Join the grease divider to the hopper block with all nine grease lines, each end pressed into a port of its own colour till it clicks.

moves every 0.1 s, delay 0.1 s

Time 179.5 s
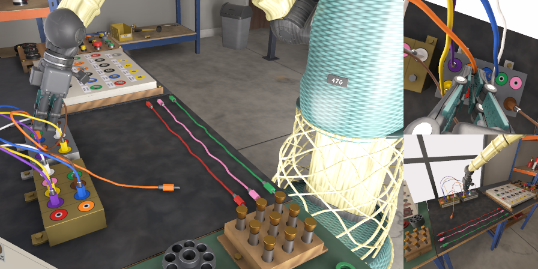C531 R405605439467593482453500588008e483480527

hold
hold
R500503499499501499500
R499506499498501497500
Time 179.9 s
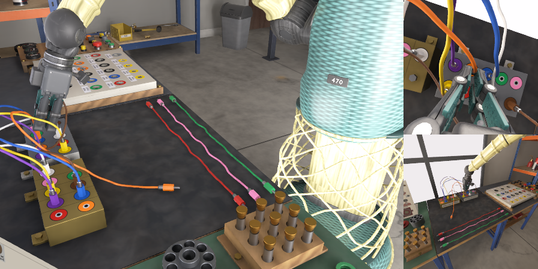C531 R405605439467593482453500588008e483480527

R499508500
R500507501
R502506499
R502504499
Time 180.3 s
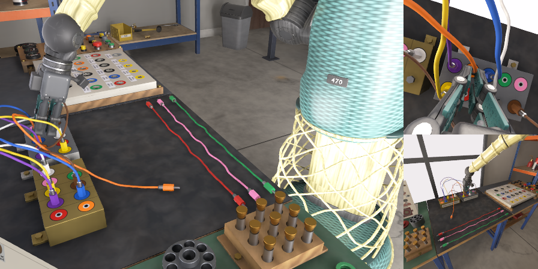C531 R404608439469593481454503589008e480483528

R500503500e497502501
hold
R500501500
hold
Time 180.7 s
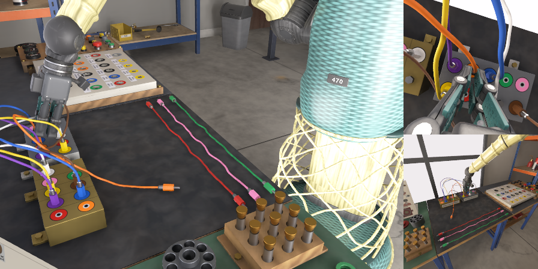C531 R404609439469593481454503589008e480483528

R501501499
R501504499
R501507500
R501509500
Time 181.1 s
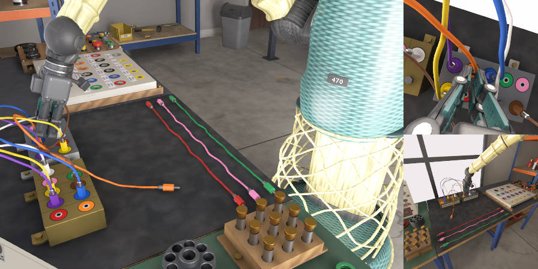C531 R404609439468593481454502589008e480483527

R501511500
R501510500
R500510499
R500511500
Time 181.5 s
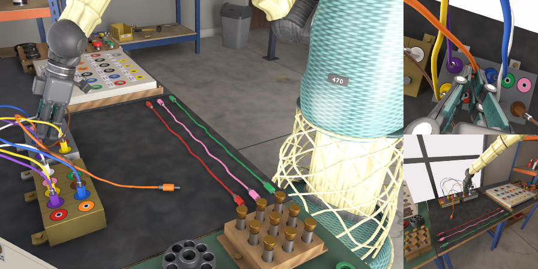C531 R404610439467592480454502589008e480483526

R500512500
R500512500
R500513500
R500514500
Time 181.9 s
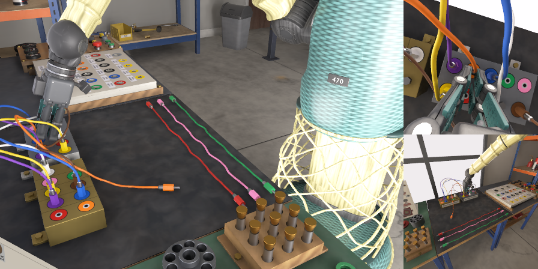C531 R404611439467592480454503589008e481483525

R500514500
R501512500
R501513499
hold
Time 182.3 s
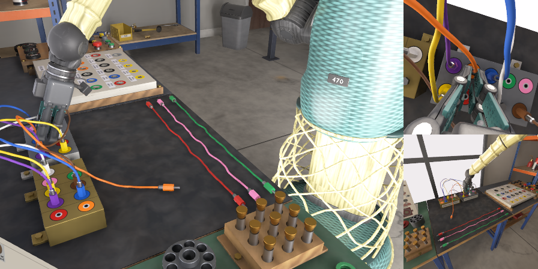C531 R404612439467592480454503589008e480483524

hold
hold
R500507500
R500502500
R500499499
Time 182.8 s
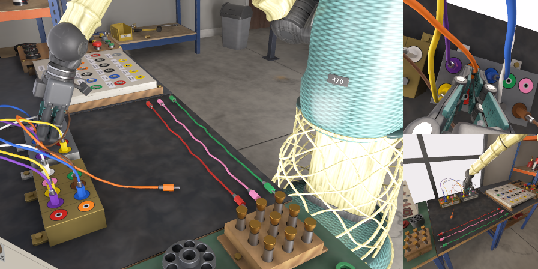C531 R404612439467593481454502589008e480483525

R501498499
R501498499
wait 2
R501499500500500500500
hold
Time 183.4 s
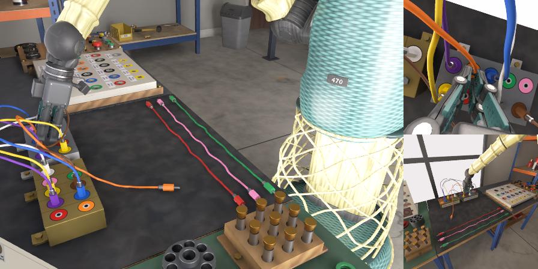C531 R404612439469593481454502589008e479484526

hold
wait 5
R501499500500500500527
hold
hold
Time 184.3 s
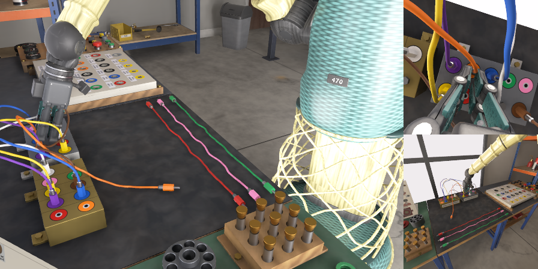C531 R404612439469593481454502589024e480484526

R500500500
R501498500
R503489501
R507478502
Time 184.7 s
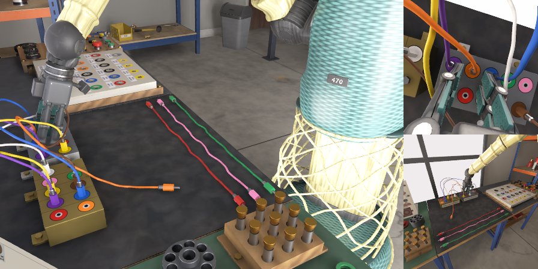C531 R405610439469593481454502589035e480483527

R510466504
R512458505
R515452504500502500500e519477520
R518451501501504498500e520479516
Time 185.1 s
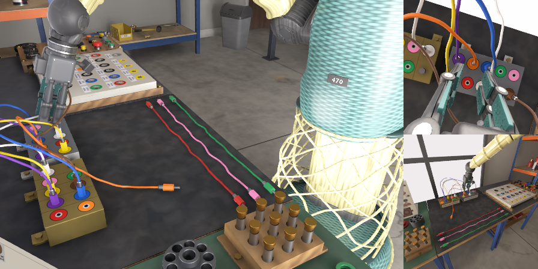C531 R410593441469593481455503589035e487474534

R523459493504506494500e515486504
R528472486506507489500
R530487482507507485500
R532497482507507483500
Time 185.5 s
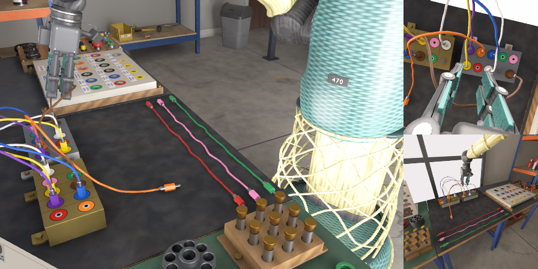C531 R421580437481598491464502593035e491470533

R535501481507506483500
R538501480507506482500
R539501480506506482500e491513481
R539502480505506482500e490514483
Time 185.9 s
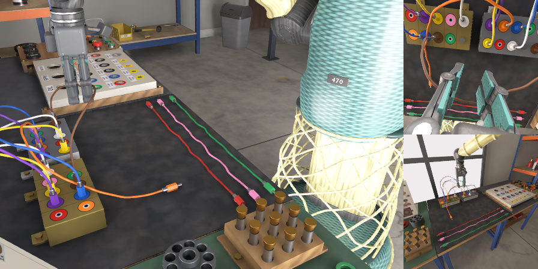C531 R437580429505600501473500596035e489474524

R539504481505506482500e490515483
R540506481504506481500
R542508481503506481500
R546509479503507481500
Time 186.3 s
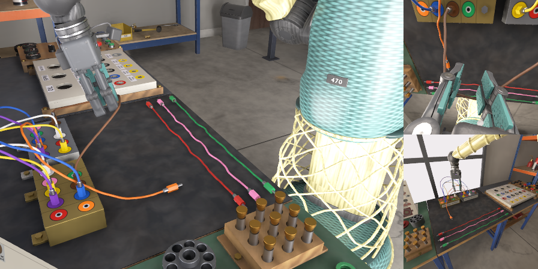C531 R450584423530595506480500598034e485481518

R550512476503508481500
R554516473503509480500
R556521472503510479500e478531489
R559526469503511480500e473538493
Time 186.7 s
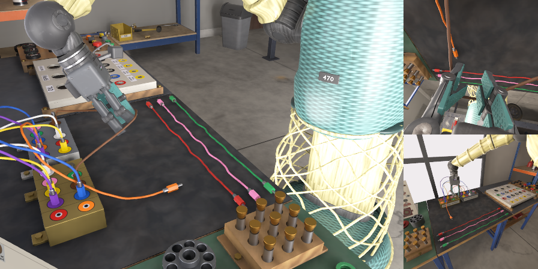C531 R458595422554584507484502599032e480491509

R517495488502500503500e492504512 B500500500
hold
R524479482
R518502479502502500500
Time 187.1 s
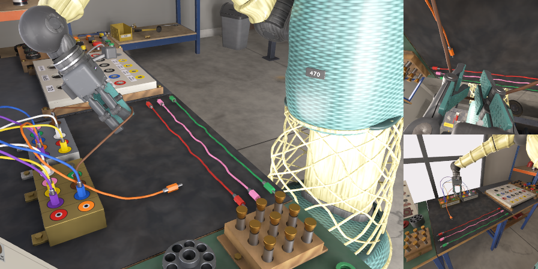C531 R456593425551586507485501599029e481488508

R513501483500499498500
R494495517497502497500 B502500497
R494496522496507495500
R503498510
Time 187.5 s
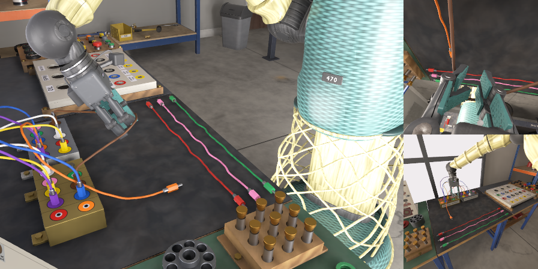C531 R457595424548587510478501598029e479491513

R505500499
R506499498
R503498501
hold
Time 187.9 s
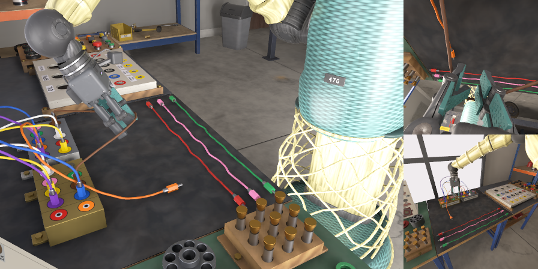C531 R456595423549587510481500598029e477492514

R501500502
R502500499
hold
R502499498501501500500
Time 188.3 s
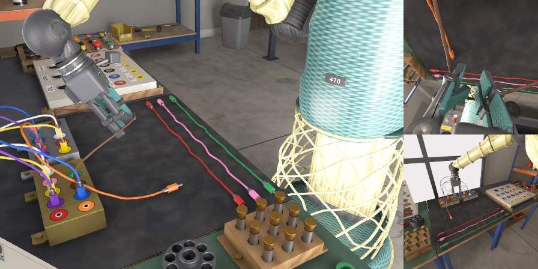C531 R455595423550586509482501598029e477492515

R501499500
R501499499
hold
R500500499
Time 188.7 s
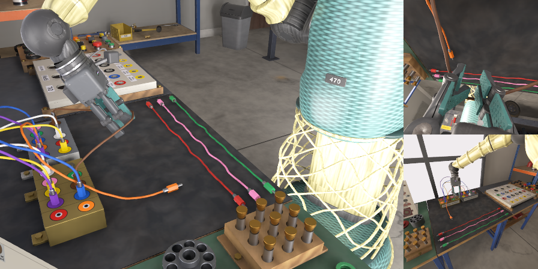C531 R455595423550586509482500598029e477492514

R496500498
R492496498
R487491498
R484485498
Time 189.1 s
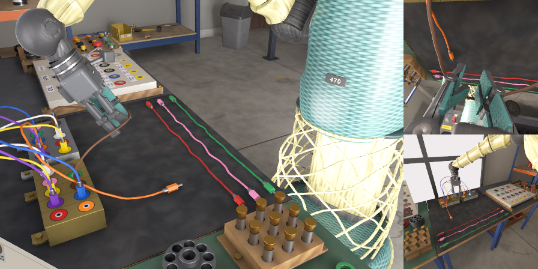C531 R451593423550586509482500598030e476493513

R485482498
R488482498
R492486498
R496492498
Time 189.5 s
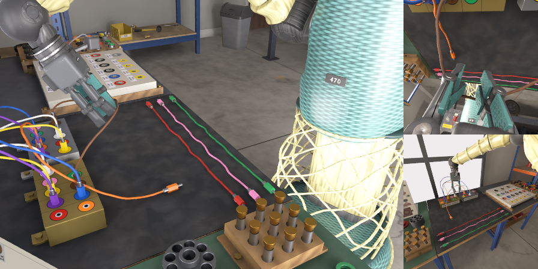C531 R446586422550586509482500598032e476493513

R499497499500500500497e498502502
R500499500500500500496
R500500500500500500490
R501500499500500500504
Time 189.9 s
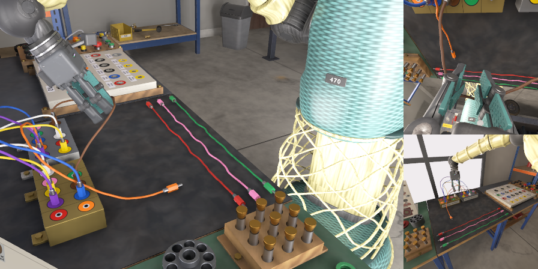C531 R445585422550586509482500598023e476494513

hold
hold
R501499500500500500497
hold
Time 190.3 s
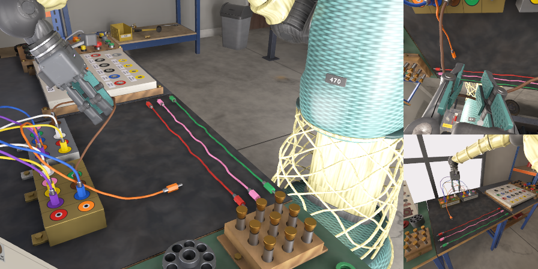C531 R445585422550586509482500598031e476494513

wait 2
R500500500
hold
R500499500
R500499500
hold
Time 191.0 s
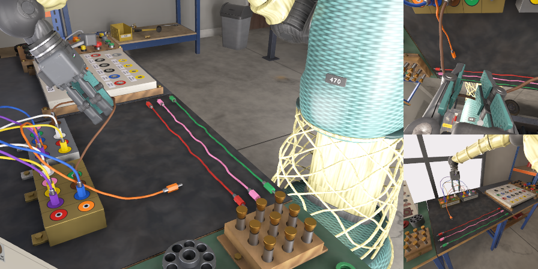C531 R445585422550586509482500598031e476494513

hold
R499497499499500504500
R498493498498499508500
R497488497498498513500
R496486496497497516500
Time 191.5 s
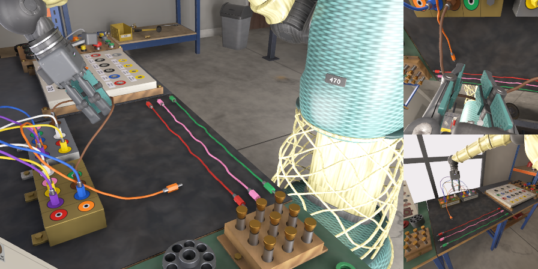C531 R444584422543590508481500598032e479489514

R496486495496497517500
R495486496496497518500
R495486495496497518500
R496485495496497518500
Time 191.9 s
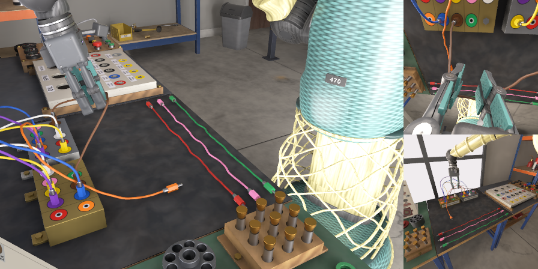C531 R441579420518598504477500597031e489478515

R497485496495497518500e524476506
R497485496495497518500e524477506
R497485496495497517500
R497485496495497517500
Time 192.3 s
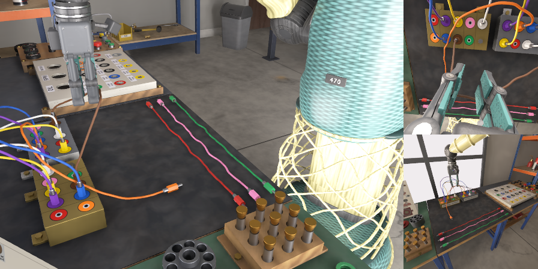C531 R439574418492600498473500596032e499468516

R498488497496497514503
R498493498497498510500
R498498498498499505500
hold
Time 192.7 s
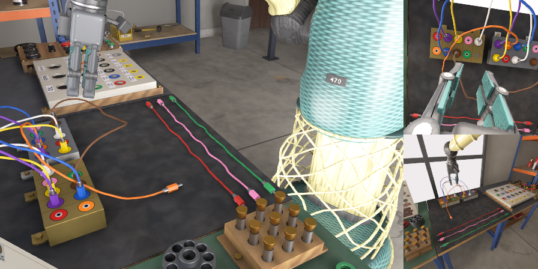C531 R438570417474596492469500595036e507463516

hold
hold
hold
hold
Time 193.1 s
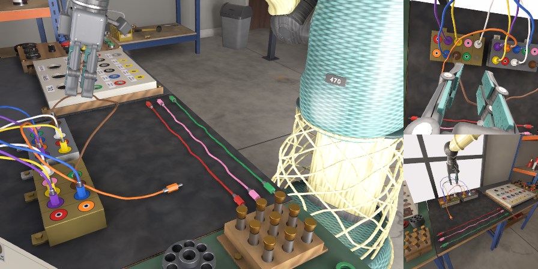C531 R438570416474596491469500595036e507463516

hold
R500500500
hold
R500500500
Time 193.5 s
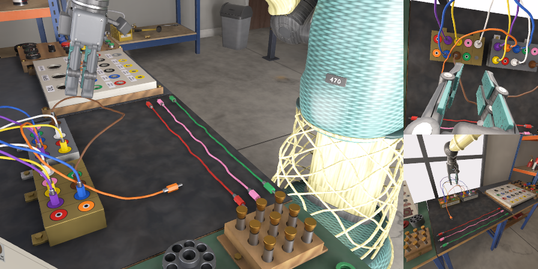C531 R438570416474596491469500595036e507463516

hold
hold
hold
R505499500501499498500
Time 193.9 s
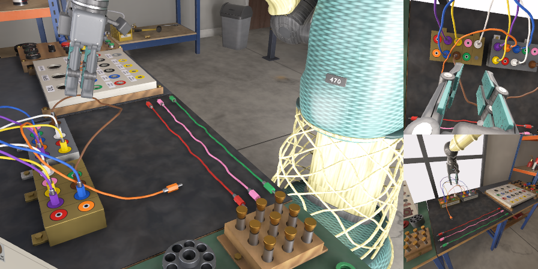C531 R438570416474596491469500595036e507463516

R511499499502497495500
R514499498503497492500
R516500497504497488500
R520501496506497485500
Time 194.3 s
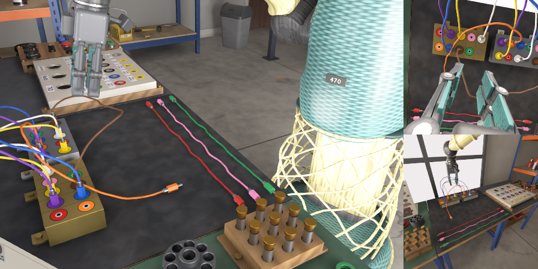C531 R443569416483598494466500594036e503465517

R523501496506497484500
R526502496507497483500
R528502495507497483500e482517492
R529504495507497483500
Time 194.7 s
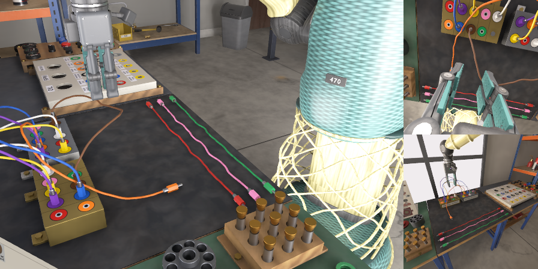C531 R453570414507600503462499592036e496472515

R528505495507497483500
R529511495508497483500
R529519495508497483500
R527530495508497484500
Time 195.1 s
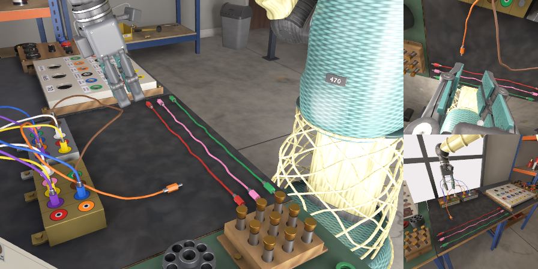C531 R464572413527595513458500591036e492477510

R523537496507497485500
R519544496507498485500e480537477
R515547496507498486500e479541477
R511549497507498487500
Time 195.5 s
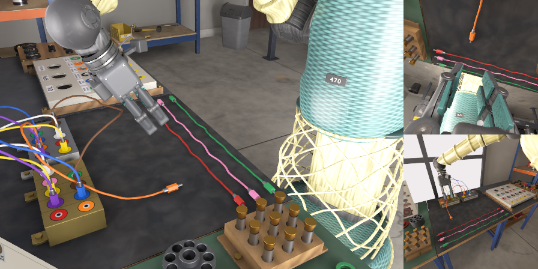C531 R474587411547585525454500589036e485490500

R509548497506499488500
R506544498506499488500
R503539498506499489500
R501533498505500491500
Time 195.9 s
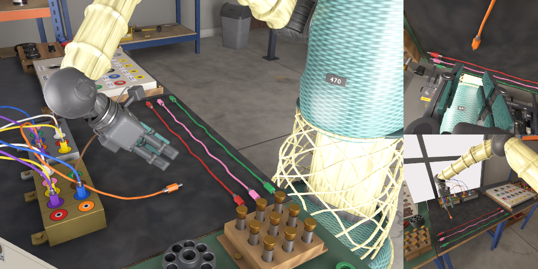C531 R477610410563569535452500587036e477513487

R501525499504500493500
R500517500503500495500
R499511500502500497500
R500506500
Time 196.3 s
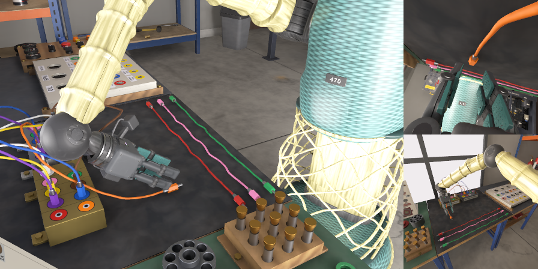C531 R478619409569561539451500587036e475521483

hold
hold
R500499500
Re497502504
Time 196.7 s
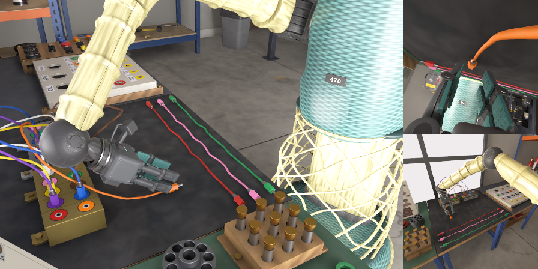C531 R478621409570560539451499587036e475523482

hold
R500500500500502499483
R500500499500505499500
R500501498499506500500
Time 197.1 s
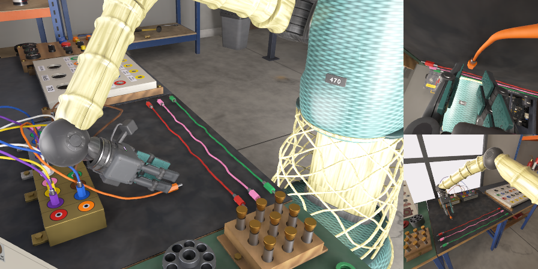C531 R477621409571560538453500588021e473524484

R500504499499505500500
R501507499500503500500
R501509499
R501508500
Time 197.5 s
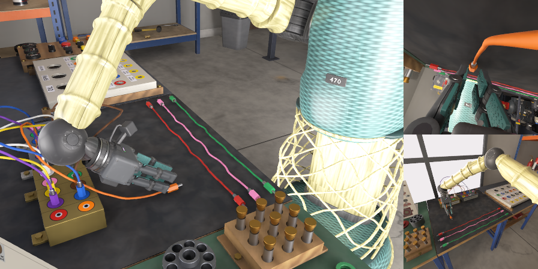C531 R477623408573560533459500591019e472525485

R500506501
R500504500
hold
hold
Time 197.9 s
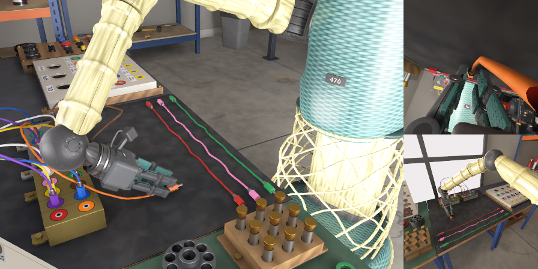C531 R477625408573560533459500591019e472526484

hold
hold
hold
hold
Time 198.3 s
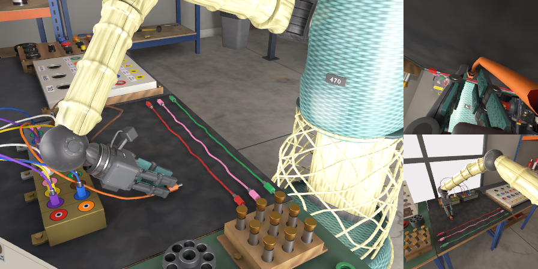C531 R477625408573560533459500591019e472526484

R501501500500500500481
hold
hold
R500500500
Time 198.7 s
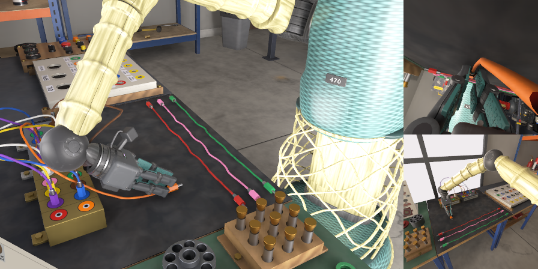C531 R477625408573560533459500591008e472526484

R500499500
R500492500498500502500
R500482499497500505500
R499472498496500509500
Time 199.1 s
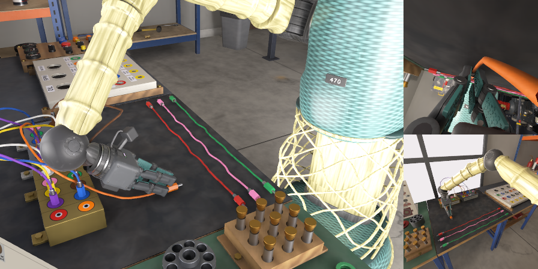C531 R477623408572562532459501591008e473522486

R497466497495500513500
R495462496493500515500
R493460494492499517500
R491461492492499518500e519458514
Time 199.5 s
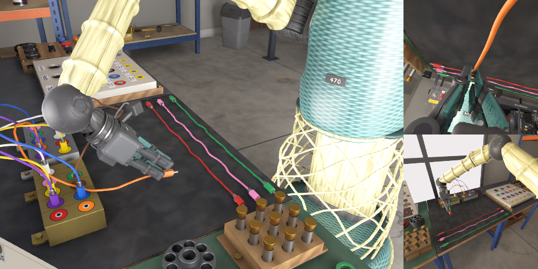C531 R476609407558577526459501591008e480503491

R489462490492499518500
R486464490492500517500
R484464489492500517500
R484466488492499517500
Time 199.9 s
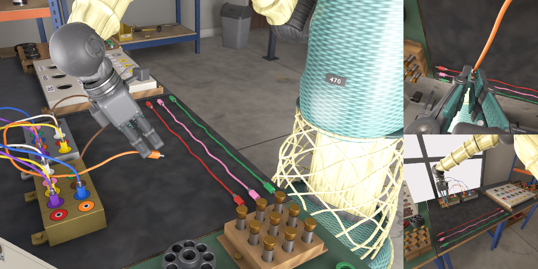C531 R470593403536592516458501591008e489488497

R483468487492499518500
R483474487492499518500
R483479487492499518500
R483487487492499518500
